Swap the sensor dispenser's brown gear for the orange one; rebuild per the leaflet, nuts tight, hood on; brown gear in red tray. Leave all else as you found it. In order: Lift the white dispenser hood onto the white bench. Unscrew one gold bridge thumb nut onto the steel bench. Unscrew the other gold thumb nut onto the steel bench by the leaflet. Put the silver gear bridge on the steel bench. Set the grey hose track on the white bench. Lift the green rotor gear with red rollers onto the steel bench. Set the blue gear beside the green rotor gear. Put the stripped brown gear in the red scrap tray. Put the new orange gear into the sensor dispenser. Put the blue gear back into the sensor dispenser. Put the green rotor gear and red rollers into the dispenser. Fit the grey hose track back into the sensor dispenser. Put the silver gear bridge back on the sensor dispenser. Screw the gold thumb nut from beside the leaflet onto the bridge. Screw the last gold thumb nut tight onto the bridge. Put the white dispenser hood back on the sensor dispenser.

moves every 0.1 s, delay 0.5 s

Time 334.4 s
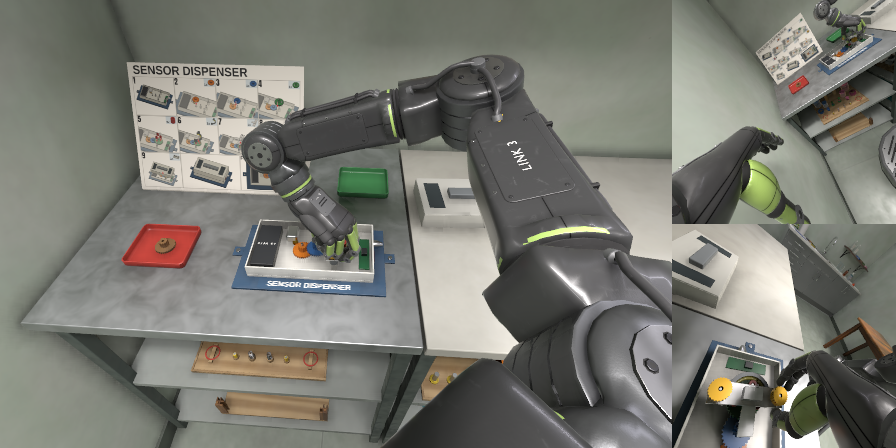C546 R500613345500600500589500454030t514524624i524569625m507569625r490540566l479539559e543541340 L379563215500600501508501400096t515512623i521394624m504394625r487393622l472396602e395573148 E464545

Rt500504500i500496500m500495500
Rt500504500i500501500m499500500
Rt500502499i500500499m500499499
Rt501506498i499497499m500497498r500500498l500500499
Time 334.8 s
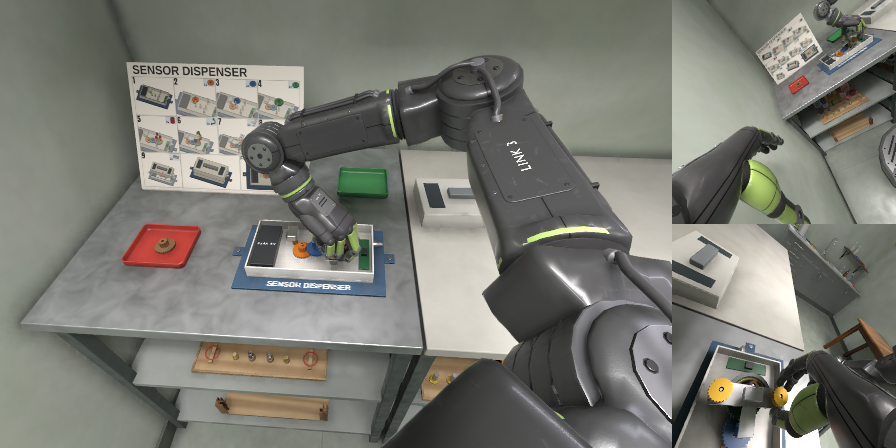C546 R500613345500600500589500454028t515525624i524568625m507568625r490540566l479539559e543541340 L379564215500600501508501400096t515512623i521394624m504394625r487393622l472396602e395573148 E464545

R501500500t501510497i499494499m500494498r500500497l501500497
R501500500500503500500
R501499500500520500500r500500497l501501497
R501499500500539501500r500500497
R501500500500549501500r500500497l500500498e518506500
R501499500499552501500r500500497l500500498
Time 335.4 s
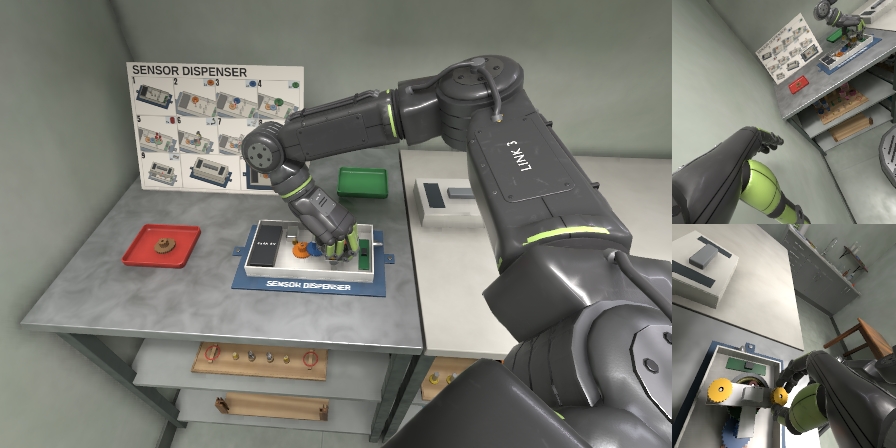C546 R500613345500600500589500454020t515530624i524565625m506565625r490540565l478539559e543541340 L379564215500600501508501400096t515512623i521394624m504394625r487393622l472396602e395573148 E464545

R501499500499551501500e531502496
R500499500499551501500r500501497l500501498
R500499500500552500500
R501499500500552501500e543502488
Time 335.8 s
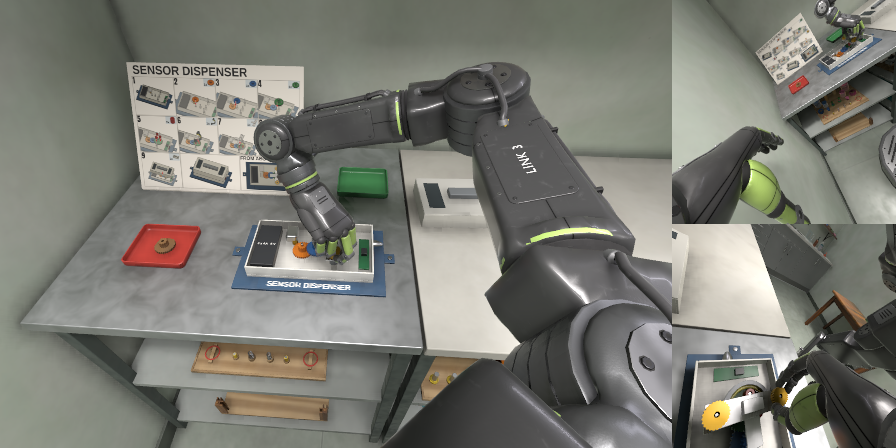C546 R501614345500600500564500423019t515531624i524565625m506565625r490540561l479540555e546543340 L379564215500600501508501400096t515512623i521394624m504394625r487393622l472396602e395573148 E464545

R501498500500551501500r499501499l500501499
R500498500499551501500e542500482
R500499501499551501500
R500498501500551501500r500501499l500500499
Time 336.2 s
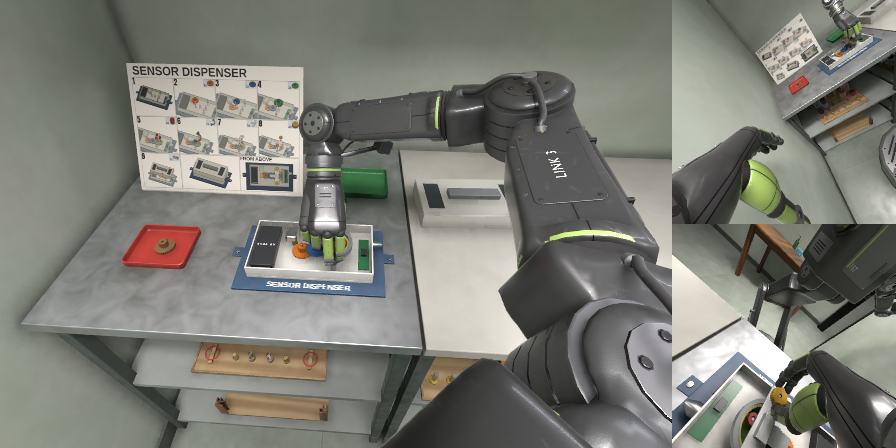C546 R500614345500600500502500400019t515531624i524565625m506564625r491541558l479540553e558544339 L379564215500600501508501400096t515512623i521394624m504394625r487393622l472396602e395573148 E464545

R500498501500546501500
R500498501500540501500
R500499500500537501500
R499499500500535501500
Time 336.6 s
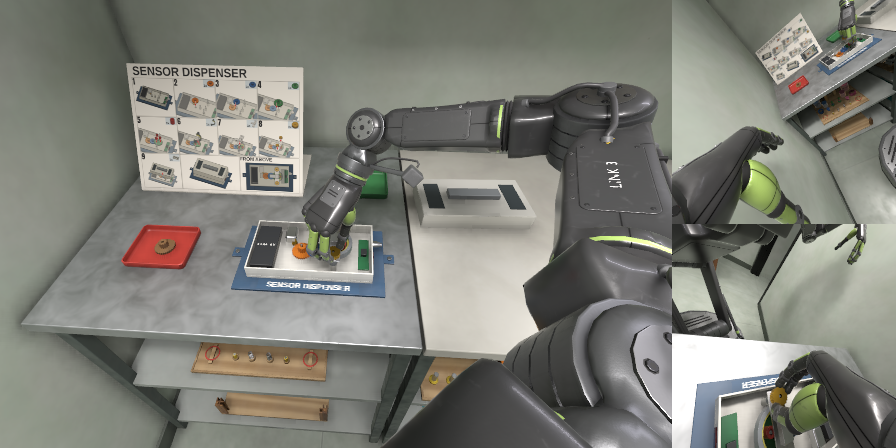C546 R501614345501600500424501435019t515530624i524565625m506564625r490542557l478542552e577545332 L379564215500600501508501400096t515512623i521394624m504394625r487393622l472396602e395573148 E464545

R499499500499533501500
R499499500499533500500
R499499500499535500500t500511497m500497499e500506500 Le500499500
R499499500499536500500
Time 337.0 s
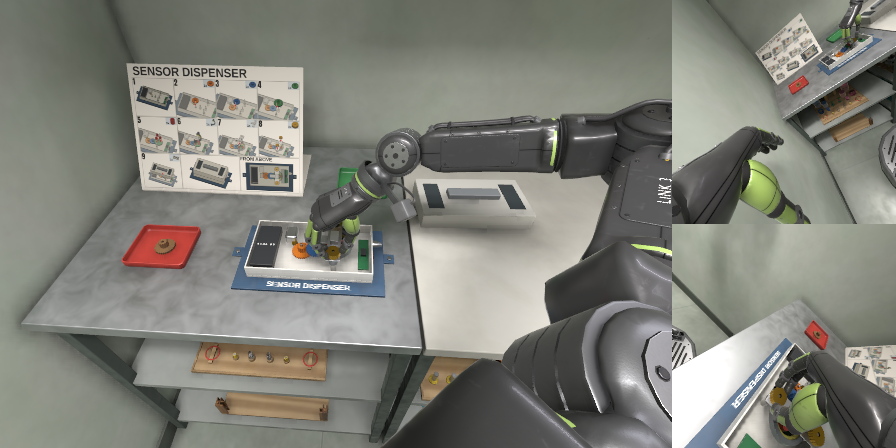C545 R501614345501600500401501489019t516530624i524565625m506564625r490543556l478542551e590546324 L379564215500600501508501400096t515512623i521394624m504394625r487393622l472396602e395573148 E464545

R500499500500538500500
R500500500500543500500
R499500501499546500500e465498524
R499500501499549499500
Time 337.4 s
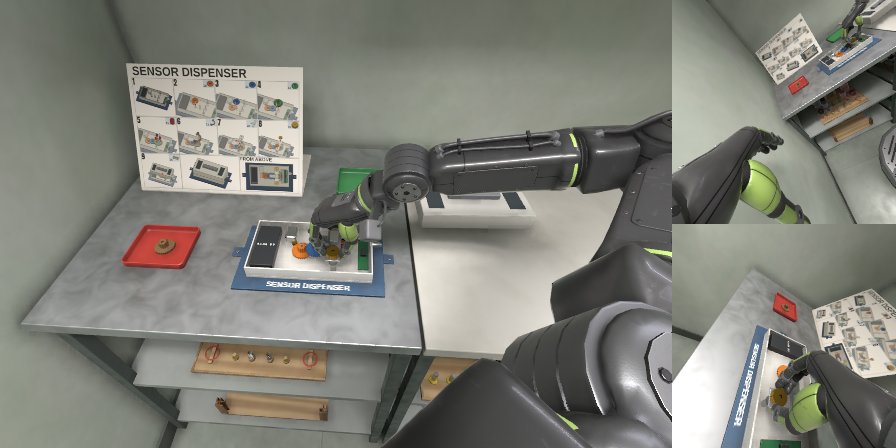C546 R500614345501600500411501545019t515530624i524564625m506564625r490543556l478542551e594547321 L379564215500600501508501400096t515512623i521394624m504394625r487393622l472396602e394573148 E464545

R500500501499551499500t504510497m500495498e447497528 Le500500500
R500501501499552499500
R500500501499552498500
R500501500499552498500e450502514 Le500500499
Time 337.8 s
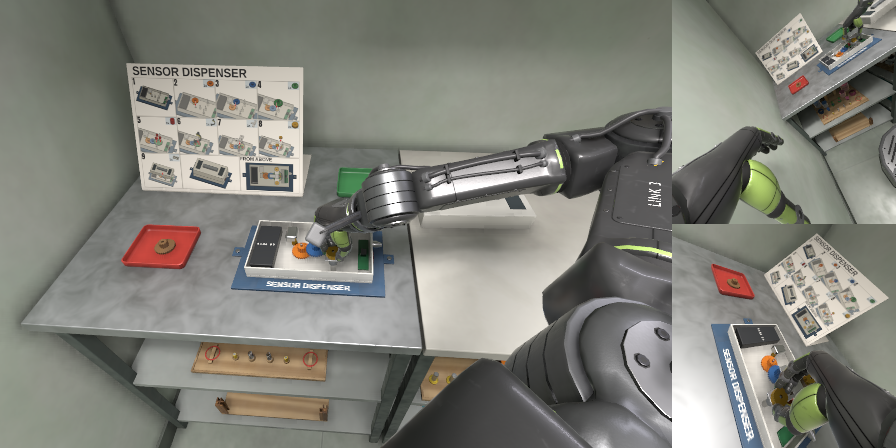C546 R500614345499600500452500588019t513530624i524564625m506565625r490543556l478542551e589549325 L379564215500600501508501400096t515512623i521394624m504394625r487393622l472396602e395573148 E464545

R500501500499550498500e455490510 Le500499499
R501500500499542498500e464482505
R501500500499530499500e475484502
R501500500499516499500
